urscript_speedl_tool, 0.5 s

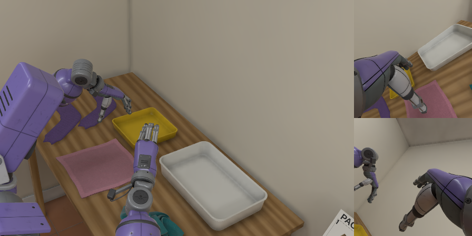R -50 810 1029, 10 39 92, 3 -92 39, 96, tips 15 -12 123, 21 106 124, 4 106 125, -13 107 122. L -182 894 1307, 0 100 0, -84 0 -55, 96, tips 15 12 123, 21 -106 124, 4 -106 125, -12 -107 122. Base. Camera 2022, 3 57 82, 100 -5 0

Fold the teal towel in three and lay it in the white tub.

speedl(in_tool([-0.030, -0.084, 0.004, 0.22, 0.50, 1.59]), a=5) # right
rq_move(0) # right
set_thumb([0.000, 0.000, 0.000]) # right
set_index([0.000, 0.000, 0.000]) # right
set_middle([0.000, 0.000, 0.000]) # right
set_ring([0.000, 0.000, 0.000]) # right
speedl(in_tool([0.000, 0.000, 0.000, 0.00, 0.00, 0.00]), a=5) # left
rq_move(0) # left
set_thumb([0.000, 0.000, 0.000]) # left
set_index([0.000, 0.000, 0.000]) # left
set_middle([0.000, 0.000, 0.000]) # left
set_ring([0.000, 0.000, 0.000]) # left
set_base([0.000, 0.000, 0.000])
